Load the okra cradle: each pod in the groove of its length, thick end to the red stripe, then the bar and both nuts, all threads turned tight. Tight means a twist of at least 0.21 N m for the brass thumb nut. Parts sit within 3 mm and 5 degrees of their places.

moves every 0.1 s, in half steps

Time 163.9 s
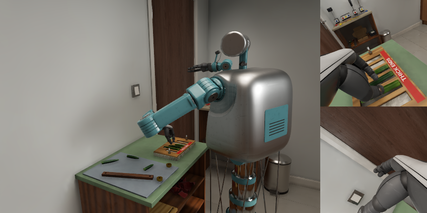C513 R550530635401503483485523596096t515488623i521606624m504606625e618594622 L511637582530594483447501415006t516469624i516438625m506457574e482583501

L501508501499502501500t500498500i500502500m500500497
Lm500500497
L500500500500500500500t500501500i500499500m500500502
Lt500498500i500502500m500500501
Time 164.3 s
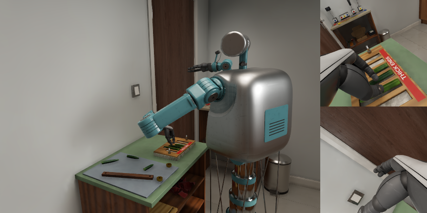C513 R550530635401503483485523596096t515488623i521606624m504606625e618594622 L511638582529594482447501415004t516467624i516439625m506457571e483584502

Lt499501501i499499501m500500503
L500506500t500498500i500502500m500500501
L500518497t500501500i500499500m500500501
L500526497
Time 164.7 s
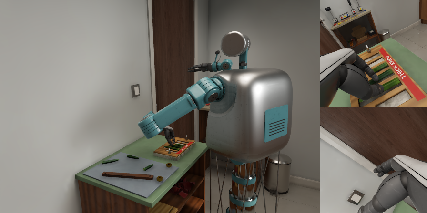C513 R550530635401503483485523596096t515488623i521606624m504606625e618594622 L511640582529594482447501415003t515467624i516440625m506457574e483584501

L501526499
L500520500
L500512500
L499506499
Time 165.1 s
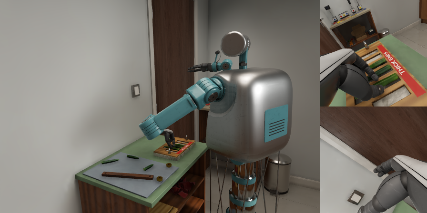C513 R550530635401503483485523596096t515488623i521606624m504606625e618594622 L511644582530594482447501415005t515468624i516439625m506457574e484586502

L499502496
L497500494
L494500494
L496500496
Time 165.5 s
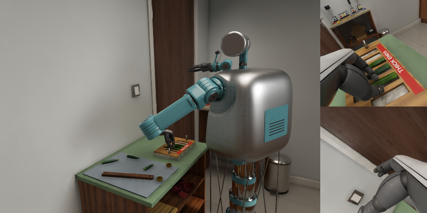C513 R550530635401503483485523596096t515488623i521606624m504606625e618594622 L510645581529594482447501415005t515468624i516439625m506457574e484586501

hold
L500496500
L500492500
L500482500
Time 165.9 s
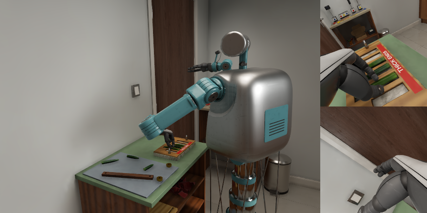C513 R550530635401503483485523596096t515488623i521606624m504606625e618594622 L510644580529594482447501415005t515468624i516439625m506457574e484585501

L500474500
L500468500
L500470500
L500478500e492484497
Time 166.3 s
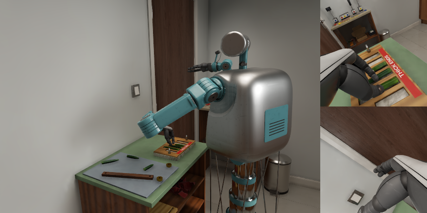C513 R550530635401503483485523596096t515488623i521606624m504606625e618594622 L510638580529594482447501415005t515468624i516439625m506457574e482583500

L500490500
hold
hold
L490488487500502500500t500504500i500496500
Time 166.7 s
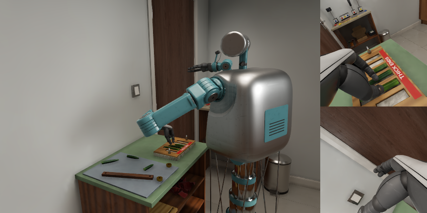C513 R550530635401503483485523596096t515488623i521606624m504606625e618594623 L510637580529594482447501415005t515468624i516439625m506457574e482581500

L479478473500506500500t500506500i500493500
L473480463500516500500
L471488458500528500500i499496500
L470492460500536500500t500502500i499499500
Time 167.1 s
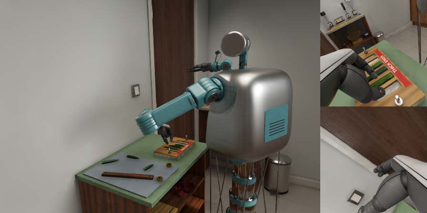C513 R550530635401503483485523596096t515488623i521606624m504606625e618594623 L505633573527594479437501422014t515473624i516432625m506457574e480578496

L473494463499538499500
L475496465499538499500
L477498467500538500500
L478500468500538500500
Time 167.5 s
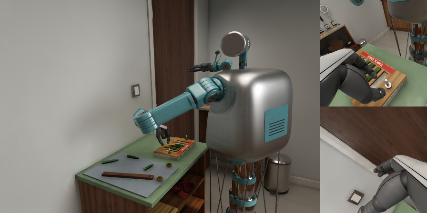C513 R550530635401503483485523596096t515488623i521606624m504606625e618594623 L499632565521594473419502442015t515474624i515432625m506457574e480577499

L480500470499538501500
L481500471499538501500
L479500473500538500500
L479502473500538500500
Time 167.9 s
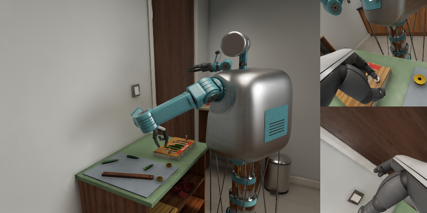C513 R550530635401503483485523596096t515488623i521606624m504606625e618594623 L495632560514594469407501463015t515474624i515432625m506457574e480578502

L482502473499538501500
L482502473499538501500
L482504473500538500500
L481504471500538500500
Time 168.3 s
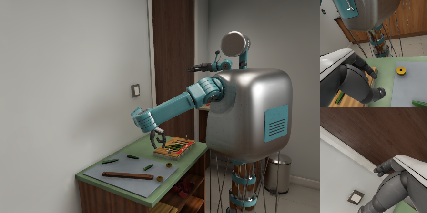C513 R550530635401503483485523596096t515488623i521606624m504606625e618594623 L490633553503594466400501494015t515474624i515432625m506457574e479578504

L481504471499538501500e494488506
L481504471499536501500e491480505
L480506470500536500500e491478503
L481506468500538500500e492480500
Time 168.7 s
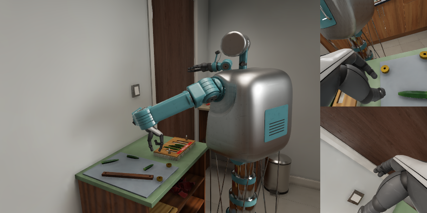C513 R550530635401503483485523596096t515488623i521606624m504606625e618594622 L486634547494594467402501521015t515474624i515432625m506457574e478575505

L480508467500538500500e492480500
L477510467500538500500e493482496
L477512467500538500500e497488491
L477516464500536500500
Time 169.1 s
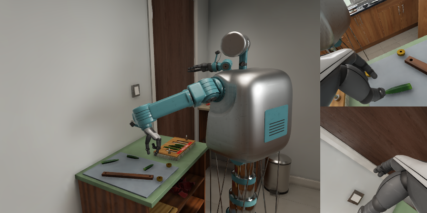C513 R550530635401503483485523596096t515488623i521606624m504606625e618594623 L481636540485594470412501547015t515474624i515432625m506457574e477571504

L477518464500532500500
L480522470500526500500
L484522477499520501500
L493514487
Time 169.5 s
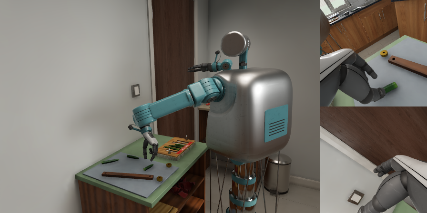C513 R550530635401503483485523596096t515488623i521606624m504606625e618594622 L476640533479594473423501564015t515474624i515432625m506457574e477571501

L499504496
hold
hold
L500512500501502501500
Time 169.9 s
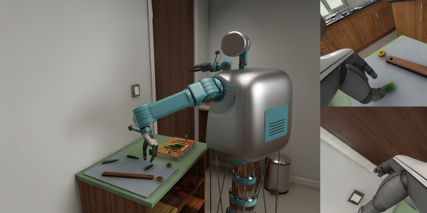C513 R550530635401503483485523596096t515488623i521606624m504606625e618594622 L476641533479594473424501565015t515474624i515432625m506457574e477571501

L500524500501504501500
L500530500
L499532499501502499500
L500528497
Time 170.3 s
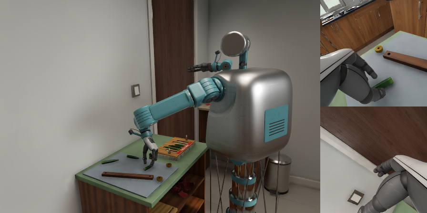C513 R550530635401503483485523596096t515488623i521606624m504606625e618594622 L476647533478594474425501566015t515474624i515432625m506457574e478573502

L500524500
L500516500
L500510500
L500506500
